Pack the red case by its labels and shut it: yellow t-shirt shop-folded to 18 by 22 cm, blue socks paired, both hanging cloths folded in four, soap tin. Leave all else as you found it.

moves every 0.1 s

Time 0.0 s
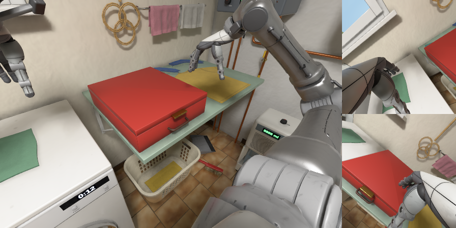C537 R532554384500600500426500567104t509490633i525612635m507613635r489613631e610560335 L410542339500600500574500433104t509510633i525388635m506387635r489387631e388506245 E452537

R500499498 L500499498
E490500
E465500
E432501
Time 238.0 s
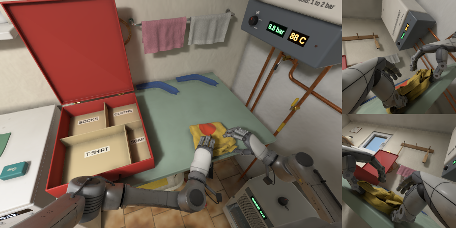C546 R567649349439561551463421550057t513514634i524587636m506587635r489588631e615626227 L542649341537559572490580440056t513484634i525412635m507412635r489412632e436624285 E488546

R497500505486500495500 L497501505486500495500e494501499
R497500504486500494500 L497501505486500495500t499503500e495500499
R498500504487500495500t500502500i500498500m500499500r500498500 L497502504487500495500t500500501i500502500m500502500r500502500e495500500
R500500502492500497500t500503500r500495500 L497502502492500497500t500498500m500501500r500505500
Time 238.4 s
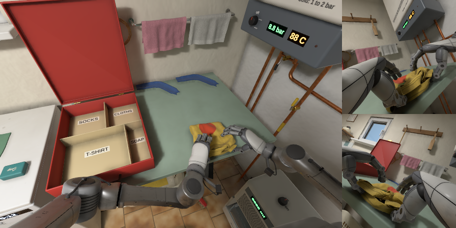C546 R566650351443573537458435564056t513515634i524586636m506587635r489587631e632610237 L542650342541569559495566425052t513481634i525413635m507413635r489412632e433624284 E488546

R501501499t501514499i500493500m500497500r500494500 L498502500t500491499i500506500m500504500r500506500
R501501498t502525496i499487498m500493499r500495500 L498502499t500500499i500502500r500502500
R501501497t503532492i499482496m500490498r500496500 L498502498t500499500i500505500m500505500r500503500
R501501498t502526492i499483496m500488498r500494500 L498501498t500500501i500505500m500505500r500505500
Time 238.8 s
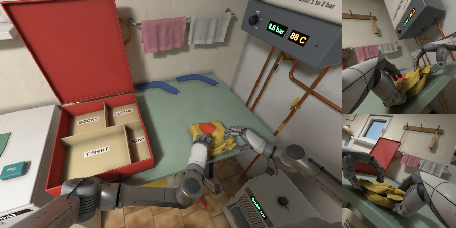C546 R567651350444574537458436564017t518542629i524570633m506579634r489581631e634608237 L541651342541570558495566425042t514476633i525418635m507417635r489417632e432624284 E488546

R501501498t501517494i500487497m500489498r500492500 L498502498t500499501m500505500
R500501498t499509497i500491498m500491499r500491500 L498502498t500498501i500505500m500505500r500506500
R501501498t499509498i499491499m500493500r500492500 L498502498t500498500i500505500m500505500r500506500
R501502498t499510497i499490498m500494500r500494500 L499502498t500498500i500505500m500505500r500506500
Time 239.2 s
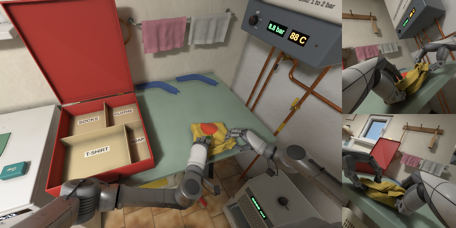C546 R568652350444574537458436564005t518547629i524566633m506569633r489572632e633609236 L541652341541570558495566425030t515470634i525425635m507424635r489425632e432625284 E488546

R501502498t500512496i499489497m500494499r500495500 L499502498t500498500i500505500m500505500r500506500
R501501499t500514494i499487496m500493498r500494499 L498502498t500499501i500505500m500505500r500506500
R501501499t500514494m500493498 L498502498t500498501i500505500m500505500r500506500
R501501498t500515494i499486496r500495499 L498503498i500505500m500505500r500506500
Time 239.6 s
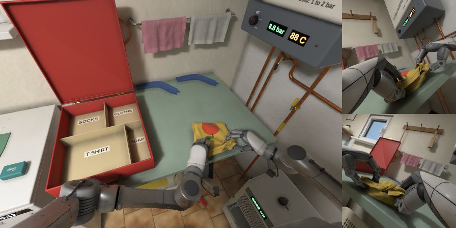C546 R568653350444574537458436564004t518547630i524566634m507567634r489568632e632610236 L540653341541570559495566425019t516465634i525431635m507430636r489432632e432625283 E488546

R501501498t501515494m499493498 Lt500498501i500505500m500505500
Rt501516493i499485495m499493498r500495500 Lt500498501i500505500m500505500
Rt501517493m500492498 L499501499t500492498i499506499m500503499r500503500
Rt501517492 Lt502480492i498513495m500507497r500505500
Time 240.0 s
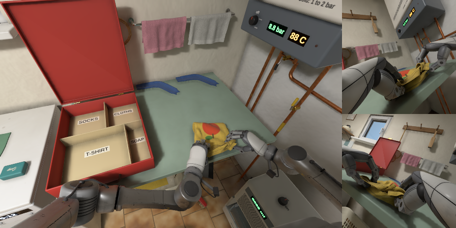C546 R569653350444574537458436564004t518546630i525565635m506566635r489566633e632611235 L540654341541570559495566425007t517459633i524437635m507435635r489437632e432625283 E488546

Rt501518492i498485494m500492497r500495499 Lt503472487i498517493m499510496r500505500
Rt501518492i498484494 Lt502476489i498515494
Rt501518492 Lt502478490
Rt501519492m500492497r500492497 Lt502478490m500508497
Rt501519492 Lt502478490i498516494r500502499
Rt501519492m500491497 Lt502477489m500509496
Rt501519492i497483494 Lt502477489i497517493
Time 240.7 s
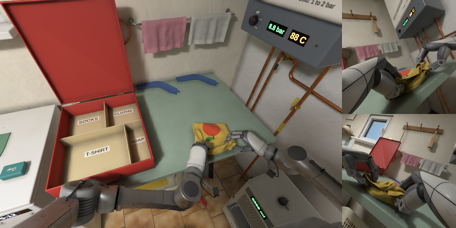C546 R569653349444574537458436564003t518546631i525566635m507566635r489563632e632610235 L540654341541570559495566425001t518454632i524438635m506437635r489442631e432626283 E488546

Rt501519491 Lt502477489
Rt501520491m499491496 Lt502477489i497517493r500501500
Rt502520491i498482493 Lt502477489
Rt502520491 Lt502477489
Rt502520491m500491496 Lt502477489
Rt502520491 Lt502477489
Rt502520491 Lt502477489
Rt502520491 Lt502477489
R500497497t502520491 L500497498t502477489
R501493495t502520491 L501492495t502477489
R501489493t502520491 L501489493t502477489
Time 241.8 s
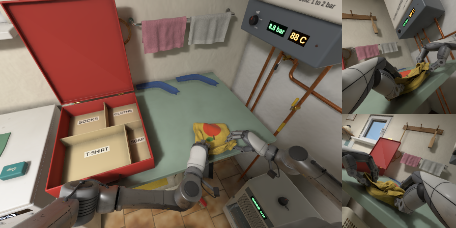C546 R569652349444574537458436564003t518546631i524566635m506565635r489563632e633609234 L541652340541570559495566425000t518454632i525438635m506438635r489442631e432626282 E488546

R501488493t502520491 L501488492t502477489
R501488493t502520491 L501488493t502477489e502498502
R502487493t502520491 L501488493t502477489e502497503
R502487493t502520491 L501488493t502477489
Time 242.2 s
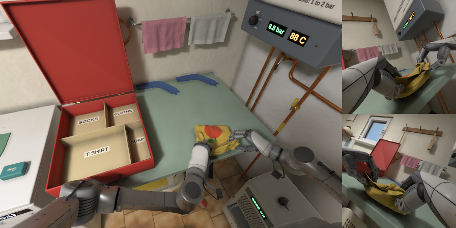C546 R570648346444574537458436564003t518546631i524566635m506565635r489562631e635605232 L541648337541570559495566425000t518454632i525438635m506438635r489443631e432625283 E488546

R501488493t502520491 L502488493t502477489
R500491494t502520491 L501490494t502477489
R500495497t502520491 Lt502477489
Rt502520491 Lt502477489
